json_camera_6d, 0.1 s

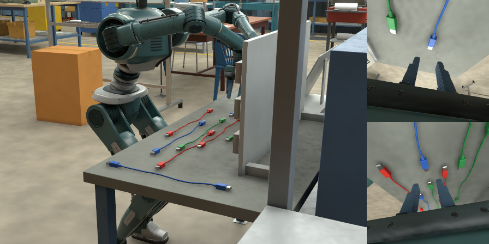R 209 -107 1966, -22 97 -13, 89 14 -44, 34. L 367 -197 2253, 21 72 66, -89 -13 43, 34. Base. Camera 555, 0 -96 -29
{"right": {"position": [0.209, -0.107, 1.966], "rotation": [0.406, 0.212, 0.889, 0.888, 0.139, -0.439], "gripper": 0.034}, "left": {"position": [0.367, -0.197, 2.253], "rotation": [-0.399, 0.676, -0.619, -0.892, -0.132, 0.432], "gripper": 0.034}, "base": [0.000, 0.000, 0.000]}

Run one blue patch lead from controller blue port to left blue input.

{"right": {"position": [0.209, -0.100, 1.968], "rotation": [0.406, 0.212, 0.889, 0.888, 0.139, -0.439], "gripper": 0.034}, "left": {"position": [0.366, -0.190, 2.256], "rotation": [-0.399, 0.676, -0.619, -0.892, -0.131, 0.432], "gripper": 0.034}, "base": [0.000, 0.000, 0.000]}
